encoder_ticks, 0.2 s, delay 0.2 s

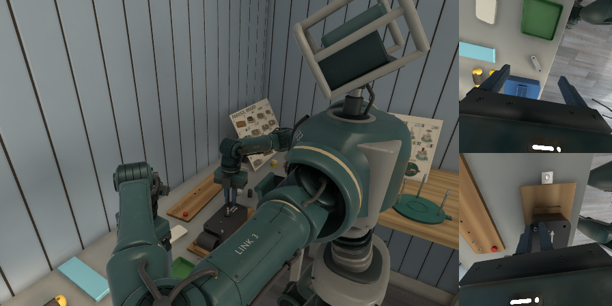R joints 59 23 -73 110 -115 102 160, 373 -45 925, -1 0 -100, -98 -17 0, 15. L joints 123 88 -120 126 -87 91 -51, 327 366 1028, 0 0 -100, -100 -1 0, 99. Torso joints 446. Base. Camera -48 632 1494, 48 -76 -43, -84 -54 1
2723,2311,1217,3301,737,3213,3869,15,3444,3044,680,3486,1057,3086,1466,99,446,0,0,2048

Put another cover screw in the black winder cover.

2781,2314,1231,3321,806,3240,3881,15,3487,2960,663,3463,1110,3075,1546,59,446,0,0,2048
